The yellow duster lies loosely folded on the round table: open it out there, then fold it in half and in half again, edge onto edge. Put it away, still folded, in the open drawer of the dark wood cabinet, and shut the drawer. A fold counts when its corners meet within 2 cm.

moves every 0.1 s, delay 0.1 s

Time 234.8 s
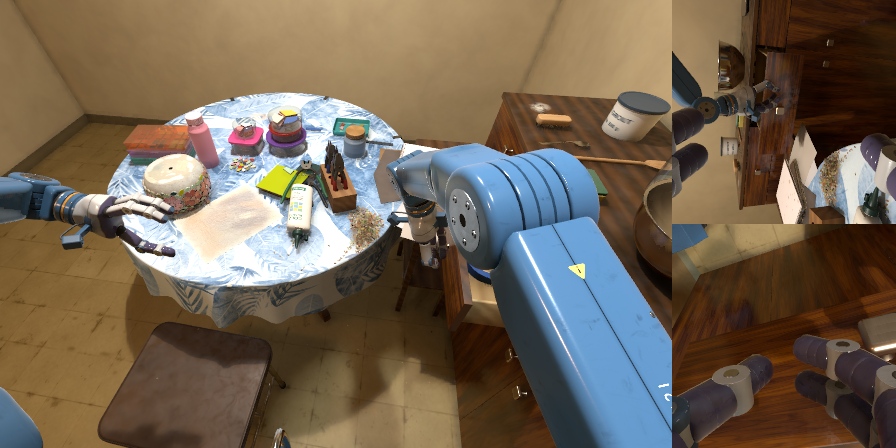C548 R557649357538591483541500591012t500485645i512514647m488514646e539550295 L419612346595528485472596497091t500555646i512446647m488446647e383551285 E509547

hold
hold
hold
hold
R507499494500499500500
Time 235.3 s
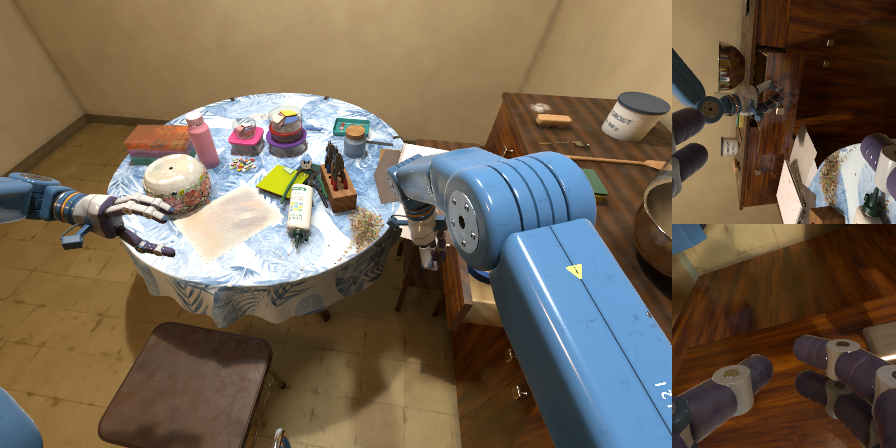C548 R557649358538591483541500591012t500485645i512514647m488514646e539550295 L419612346595527485472596497091t500555646i512446647m488446647e383551285 E509547

R515499491500499499500
R521499491499498497500
R523499493499497496500
R529500492498496494500
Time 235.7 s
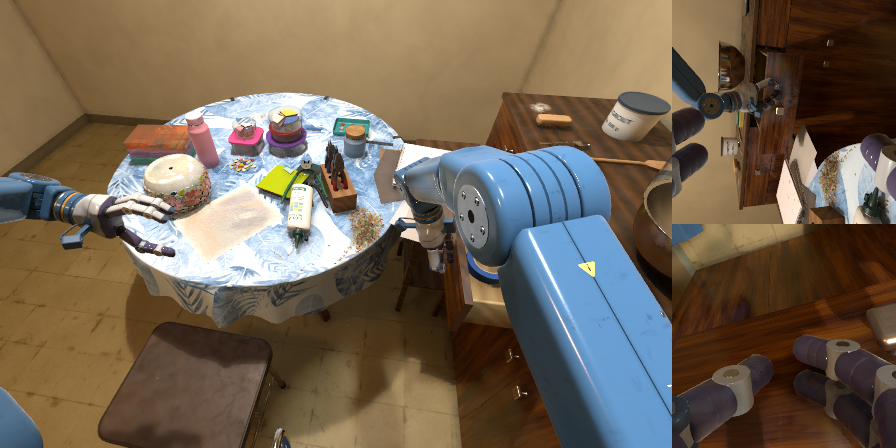C548 R564650356541590483539500592011t500485645i512514647m488513646e542548295 L420612346595527485472596497091t500555646i512446647m488446647e383551285 E509547

R535500492498496493500m500502501
R541500491498495491500
R544500490498495491500
R547500490497494490500m500504501
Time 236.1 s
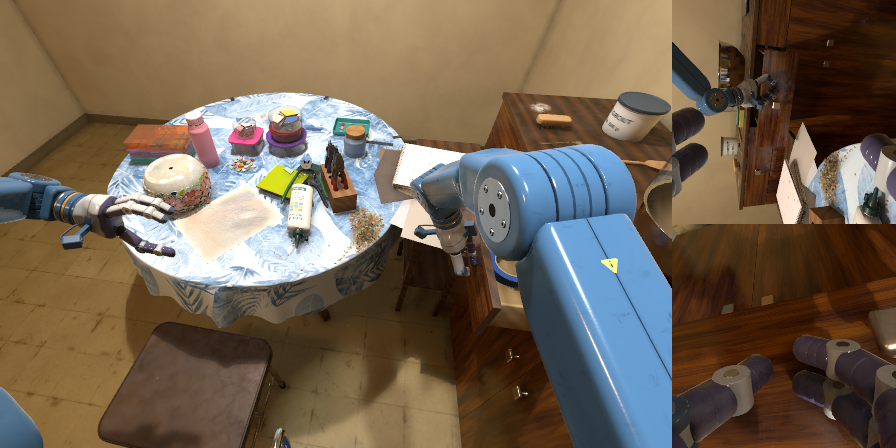C548 R579650353551584483533499594011t500485645i512514647m488512646e549547296 L420612346595527485472596497091t500555646i512446647m488446647e383551285 E509547

R548501490497494490500
R548501490497494489500
R546501490498494490500m500505501
R543500491498495491500m500505502
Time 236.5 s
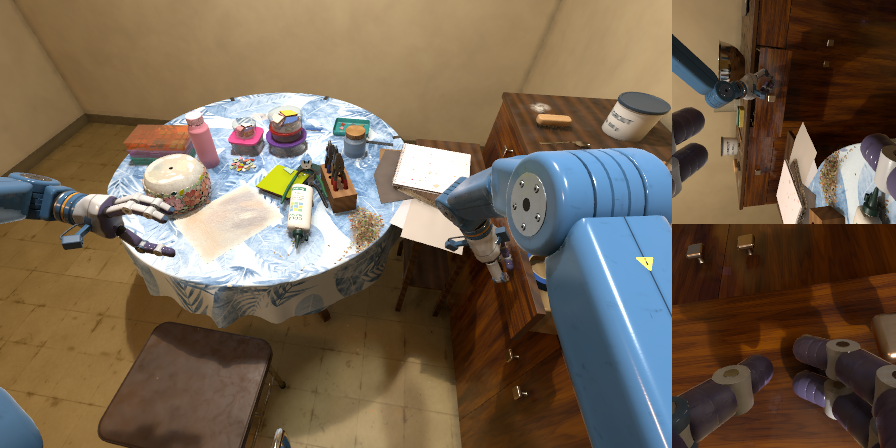C548 R599651350564575484525500597011t500485645i512514647m488512646e558549297 L419612346595527485472596497091t500555646i512446647m488446647e383551285 E509547

R538500492498495492500
R532500493498496493500
R525500494499498495500
R519499494
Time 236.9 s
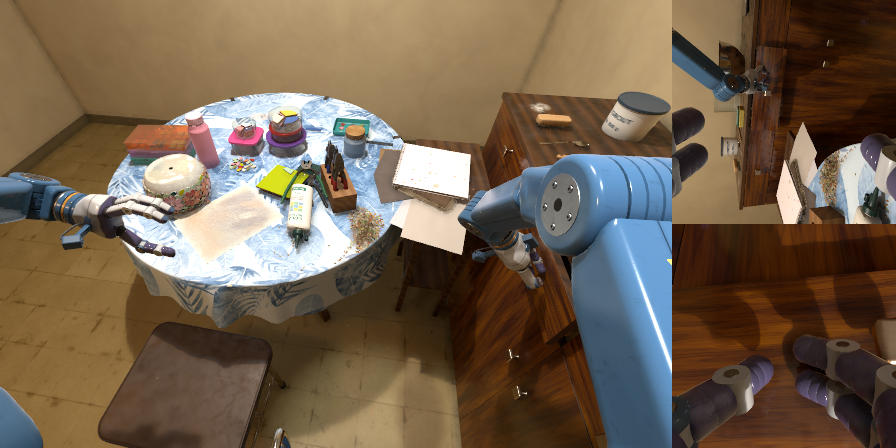C548 R614651348572568486519500598012t500485645i512514647m488514647e565551297 L419612346595527485472596497091t500555646i512446647m488446647e383551285 E509547

R515499495
R512499496
R509499496
R506499496
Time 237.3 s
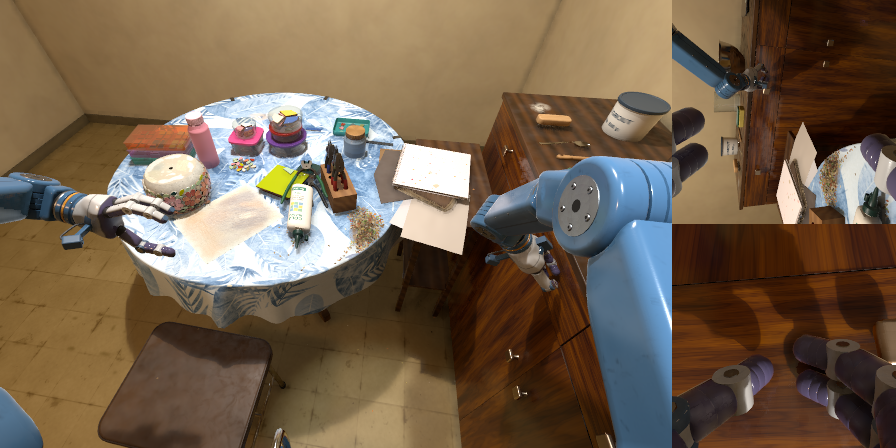C548 R620651347573567486519500598012t500485645i512514647m488514647e568551296 L419612346595527485472596497091t500555646i512446647m488446647e383551285 E509547

hold
hold
hold
R490494498t500498500i500503500m500506502
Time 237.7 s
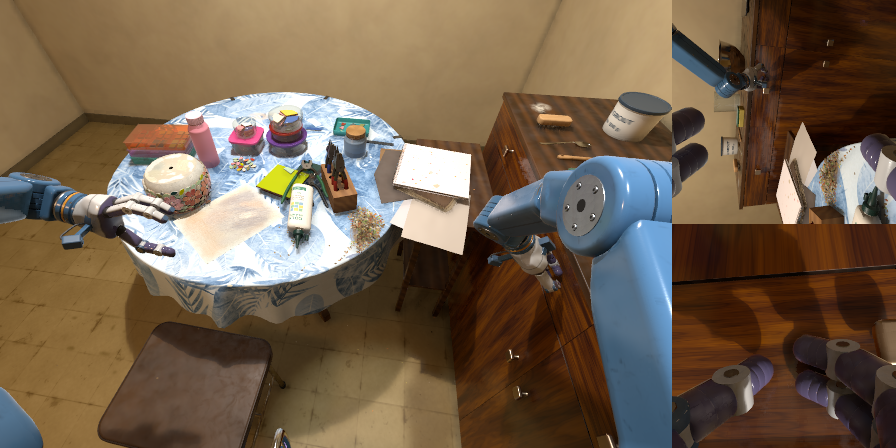C548 R621651347573567486519500598012t500485645i512514647m488514646e569551296 L420612346595527485472596496091t500555646i512446647m488446647e384551285 E509547

R476490500t500495500i500505500m500509502
R468486500501500501500m500505500
R467483499501500502500t500494500i500506500m500503499
R471481498501501504500
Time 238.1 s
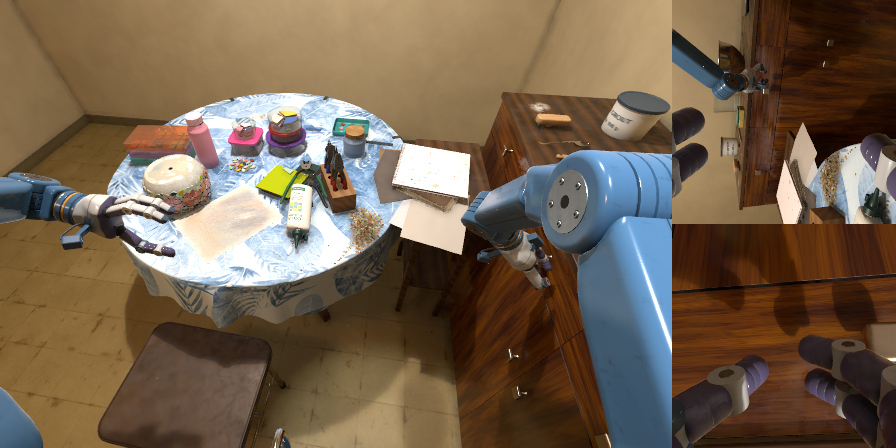C548 R611647347572568487519499598021t500481645i512518647m488521648e560546295 L419612346595528485472596497091t500555646i512446647m488446647e383551285 E509547

R475480497501502506500t500495500i500506500m500503499
R477479496501502508500i500504500
R477478496502502508500t500495500i500505500m500505500
R476477496502502507500
